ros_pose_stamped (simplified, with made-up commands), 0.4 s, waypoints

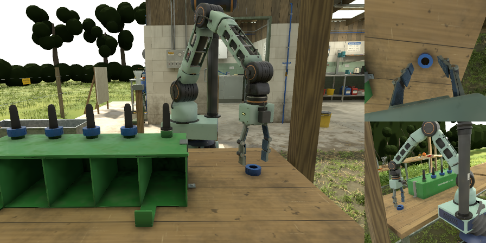R 402 292 56, 0 0 -100, -50 87 0, 78. Base. Camera 1193 180 350, -96 -16 -21, -16 99 -1
pose: {position: {x: 0.4018, y: 0.2924, z: 0.0563}, orientation: {x: 0.259, y: -0.966, z: 0.000, w: 0.002}}
gripper: {position: 0.0782}
base: {forward: 0.0000, left: 0.0000, turn_left: 0.000}

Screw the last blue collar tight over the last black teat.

pose: {position: {x: 0.4028, y: 0.2924, z: 0.0273}, orientation: {x: 0.258, y: -0.966, z: 0.000, w: 0.001}}
gripper: {position: 0.0643}
base: {forward: -0.0002, left: -0.0001, turn_left: 0.000}
